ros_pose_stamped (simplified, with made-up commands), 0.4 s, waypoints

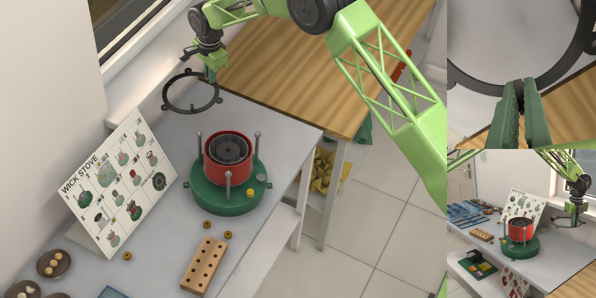R 993 -304 148, -1 -1 -100, 92 -39 0, 8. Base. Camera 246 886 1445, 33 -57 -75, -86 -51 0
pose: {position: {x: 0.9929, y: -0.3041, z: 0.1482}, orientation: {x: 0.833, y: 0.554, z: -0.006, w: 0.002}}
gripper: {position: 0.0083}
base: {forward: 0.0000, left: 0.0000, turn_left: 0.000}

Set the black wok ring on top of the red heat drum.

pose: {position: {x: 0.9202, y: -0.2712, z: 0.1895}, orientation: {x: 0.906, y: 0.423, z: 0.000, w: -0.003}}
gripper: {position: 0.0000}
